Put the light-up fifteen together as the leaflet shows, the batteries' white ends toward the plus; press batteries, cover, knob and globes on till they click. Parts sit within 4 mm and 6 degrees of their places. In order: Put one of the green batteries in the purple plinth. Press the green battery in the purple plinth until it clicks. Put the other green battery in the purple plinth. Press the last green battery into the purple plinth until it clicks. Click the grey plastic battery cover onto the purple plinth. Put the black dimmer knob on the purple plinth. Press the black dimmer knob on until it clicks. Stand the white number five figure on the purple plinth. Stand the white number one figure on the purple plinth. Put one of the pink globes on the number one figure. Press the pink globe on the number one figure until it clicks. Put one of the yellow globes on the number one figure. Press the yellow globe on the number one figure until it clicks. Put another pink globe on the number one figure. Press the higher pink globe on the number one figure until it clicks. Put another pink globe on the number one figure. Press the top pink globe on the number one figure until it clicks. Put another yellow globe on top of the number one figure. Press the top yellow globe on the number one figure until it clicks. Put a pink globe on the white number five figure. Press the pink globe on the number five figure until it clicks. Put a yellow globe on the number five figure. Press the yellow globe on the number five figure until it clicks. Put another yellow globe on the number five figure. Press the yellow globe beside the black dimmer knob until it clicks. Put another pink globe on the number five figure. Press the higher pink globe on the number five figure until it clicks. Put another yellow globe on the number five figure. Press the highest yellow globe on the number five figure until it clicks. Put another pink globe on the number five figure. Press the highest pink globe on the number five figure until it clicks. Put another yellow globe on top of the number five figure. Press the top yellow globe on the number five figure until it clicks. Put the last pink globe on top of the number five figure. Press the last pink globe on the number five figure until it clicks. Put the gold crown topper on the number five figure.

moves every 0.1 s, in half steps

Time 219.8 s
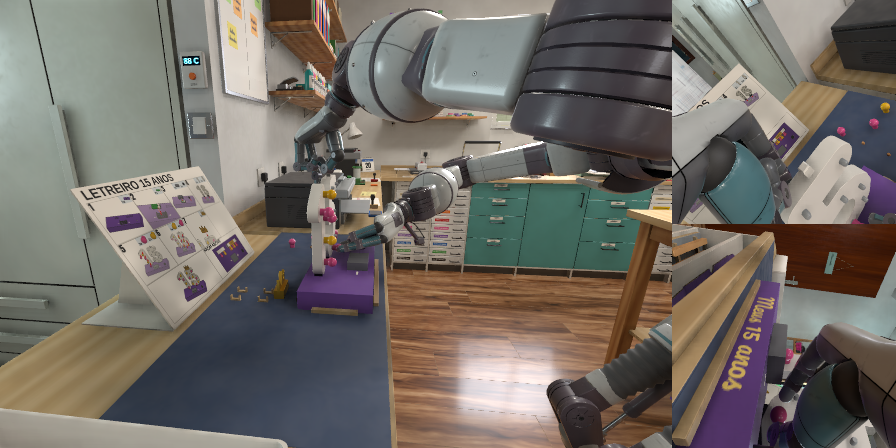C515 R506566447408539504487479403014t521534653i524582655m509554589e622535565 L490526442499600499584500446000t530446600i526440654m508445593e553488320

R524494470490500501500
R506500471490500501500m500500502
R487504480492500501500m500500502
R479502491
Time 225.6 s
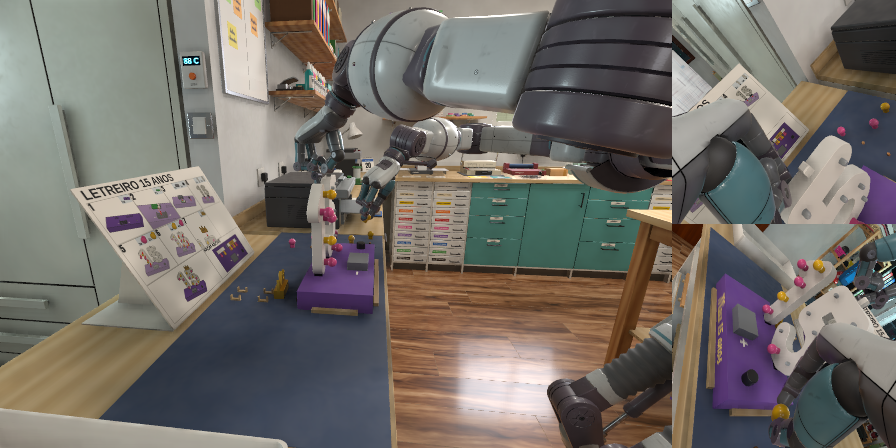C515 R523553479469595507437486424006t521538653i524574654m509555581e635504575 L491525442499600499584500446000t530445600i526440654m508445593e553487320

R489504409533472560500
R489510411535472560500
R487512411535472562500
R485520407535472562500
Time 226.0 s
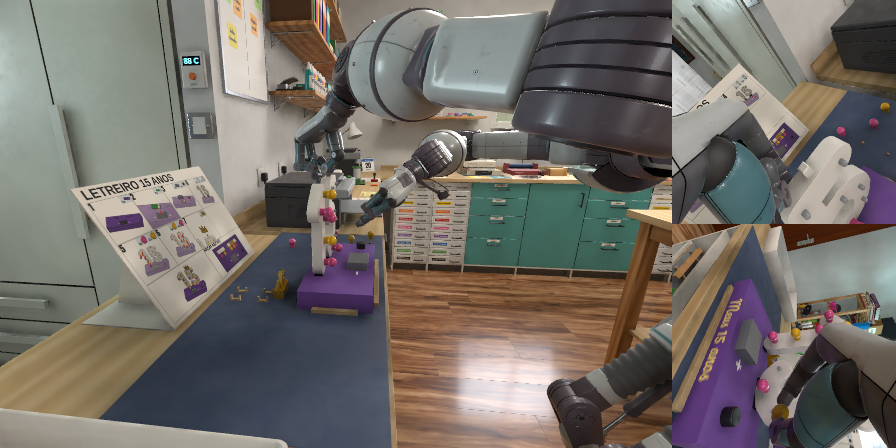C515 R517553458426564520464486408006t521538653i524574654m509555580e624511570 L490525442499600499584500446000t530445600i526440654m508445593e553487320

R483530406535472562500e444580459
R473542411532476556500
R462552420527480547500 Li500501500
R462544449516486528500t502511497i501491498m500500499
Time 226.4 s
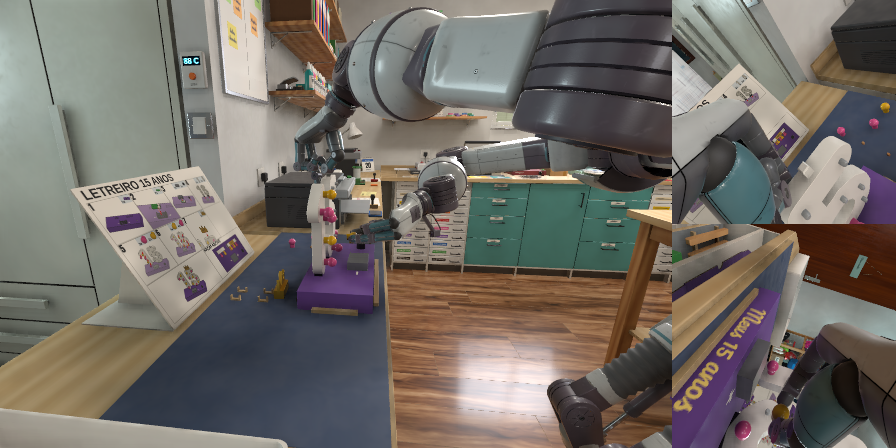C515 R511559439405525515484499401006t521538653i524574654m509555580e612528560 L490526442499600499584500446000t530445600i526440654m508445593e553487320

R467524482506494513500
R478508501
Li500501500
Li500501500
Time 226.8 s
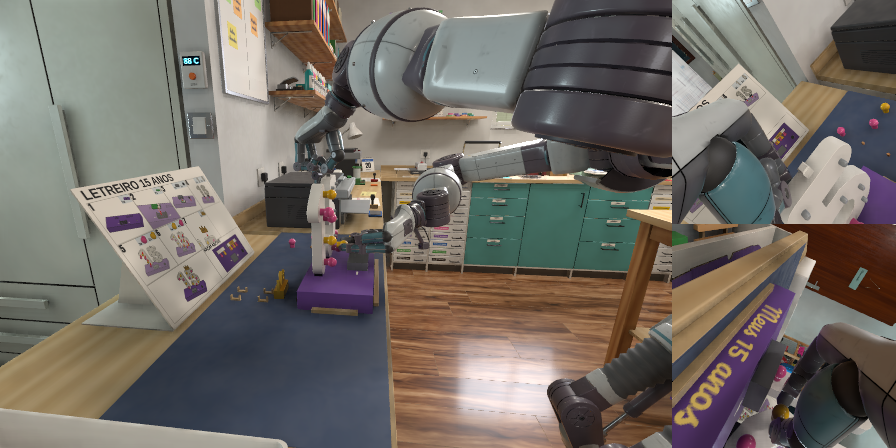C515 R506561437403519514486500401006t521539653i524574655m509555579e610533557 L491525442499600499584500446000t530446600i526440654m508445593e553487320

Li500501500
hold
R494502501500506502500
R488502500501516504500e479510483
